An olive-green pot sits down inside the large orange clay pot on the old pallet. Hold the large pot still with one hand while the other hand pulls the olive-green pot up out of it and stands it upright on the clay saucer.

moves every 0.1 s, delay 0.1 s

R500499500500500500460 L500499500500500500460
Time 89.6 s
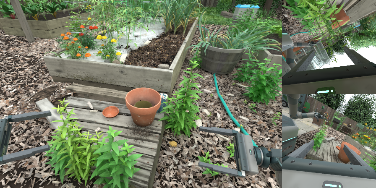C535 R559620333404507528525471592128e616647235 L420601336593507537466472590128e373633237

R499499503500500499460 L501493504500501501460
R496499507500499497460 L502484512501502502460
R492500513500498494460 L506473522502505503460
R489500517500498492460 L509465531503507505460
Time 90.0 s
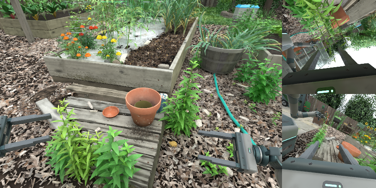C535 R559620334404509528524470592070e616646237 L421598338593508535468471590064e372632239

R487500522500498490481 L514461537503509507474
R486499524500497488500 L519460540504510509500
R485499527500497487500 L525464541505511512500
R485500528500497486500 L531469541506512514500
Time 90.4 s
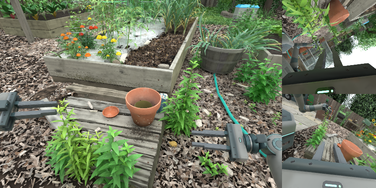C535 R554620342405520525517468593036e618642246 L426585351596515525481466592024e362621259

R484500529500497486500 L536477539507512515500
R485499529500497486500 L538484537507512516500
R486499526500497487500 L535492531507510515500
R488499523500497489500 L529497524506508513500
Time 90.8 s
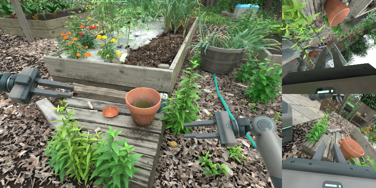C535 R549621351409536521508466594036e618635260 L438578364595530512502458591024e354599282

R489499520500498491500 L525500518505506511500
R490499518500498492500 L522502515504506510500
R491499516500498492500 L520503513504505509500
R492499516500498492500 L518505512504505508500e514498529
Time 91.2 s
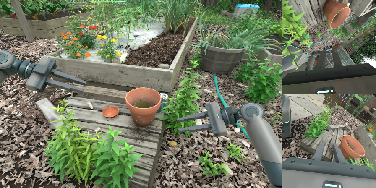C535 R545621358413545517501466594036e616628271 L446578371590543506516454587024e353581294

R492499515500499492500 L519505511504505508500e520510532
R491499517500499492500 L522507512504506510500e526516537
R490499519500498491500 L527509515505506513500
R490499521500497490500 L531513517506507515500
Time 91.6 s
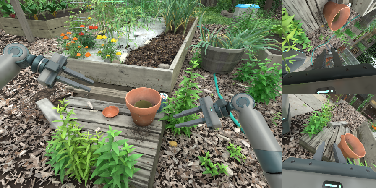C535 R542621364417554516496466594036e615623279 L453580375586552502527453584024e358581304

R489499522500497490500 L535517519507508517500
R489499522500498490500 L535519519507508518500
R489499522500498490500 L534520519507508518500
R490499520500498490500 L531519518507507517500
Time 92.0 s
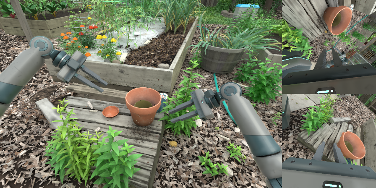C535 R538621372423563512489468594036e610615288 L464587382574568498544454577024e372584320

R490498518501498491500 L527519516506506516500
R491498517501498491500 L524518514506504515500
R492498515500498492500 L520516512505503513500
R494498513500499494500 L516513510505503510500
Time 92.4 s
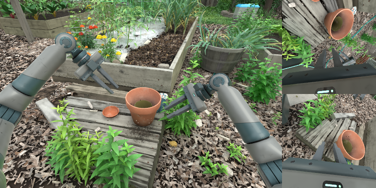C535 R534621378430571510483469593036e606608296 L474594387560580499558458570024e385584332

L510508506503502506500
hold
R500499501501500499500
hold
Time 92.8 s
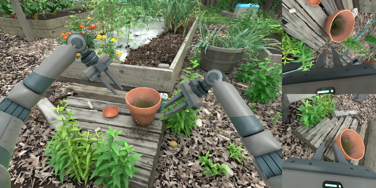C535 R533621381433574510481470593036e603604300 L477597389554584500562460568024e391583337

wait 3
L500498499
R501498499 L500497499
hold
hold
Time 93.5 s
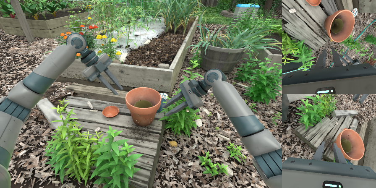C535 R533621381434574510480470593036e603603300 L477597389554584500562460568024e390583337

hold
hold
Le495492499
Le490483498
Le485476496
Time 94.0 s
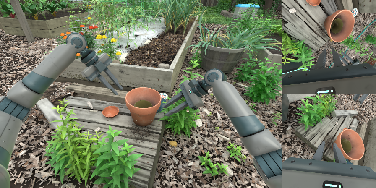C535 R533620381434574510480470593036e603603300 L477596389554584500562460568024e390583336

Le485473496
R500499500 Le486472496
Le488473496
Le489473496
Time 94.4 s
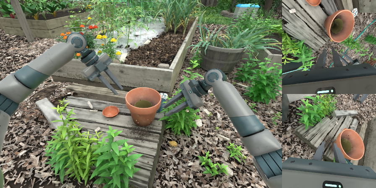C535 R533620381434574510480470593036e603603300 L477596389554584500562460568024e385573335

Le490472496
Le491474496
Le494476497
Le495476498
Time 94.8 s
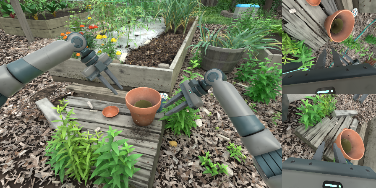C535 R533620381434574510480470593036e603603300 L477596389554584500562460568024e381563334

Re499500501 Le496475497
R500500499e499502500 Le497476497
Le497476497
Le499476498
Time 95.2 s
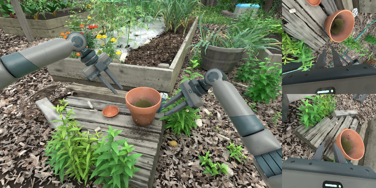C535 R533620381434574510480470593036e603603300 L477596389554584500562460568024e379555332

Le500475498
Le500481498
hold
hold
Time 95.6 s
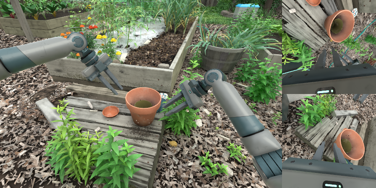C535 R533621381434574510480470593036e603604300 L477596389554584500562460568024e379547331

hold
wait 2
R498499504499499498500 L506505504501501504500
R496500509499499496500 L512512509503502509500
R492499516499498493500 L520521515505503514500e534490524
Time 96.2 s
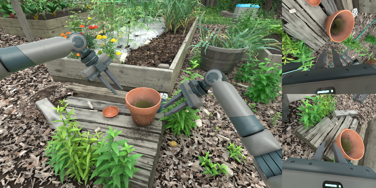C535 R533621381434575510480470593036e602603300 L477597390553585500562461567024e379546332

R491499519500498492500 L524525519507503517500
R489498522500497490500 L526528523508503519500
R490498522500497489500 L526528525509502520500
R489498522500497489500 L525529525509501520500
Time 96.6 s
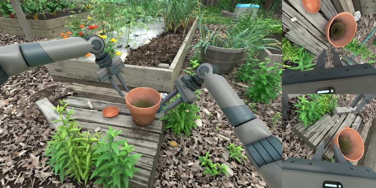C535 R530620387440580507475473593036e596595307 L484605396537593504571468563024e392542340

R490498521501498490500 L522527525509501519500
R491498519501498491500 L520524524509500517500
R492498518501498492500 L517521523508500515500e549498517
R493498516500498492500 L515518520507499513500e543499513
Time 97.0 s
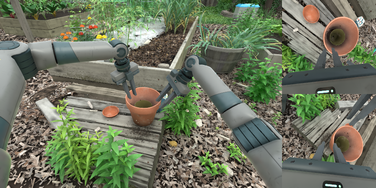C535 R526620395450587505469477592036e585584313 L492615404516598513578480559024e411541349

R493498514500499493500 L512515518506499511500e539501511
L508510511e526501507
R498498504 Le513500503
L501500501502500501500
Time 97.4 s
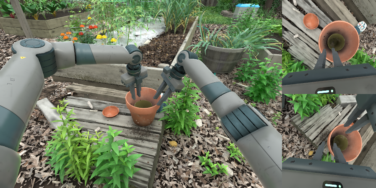C535 R524620400457590504465480591036e576576317 L497621410502598520580486559024e424540353

hold
hold
L500499500500500500500
hold
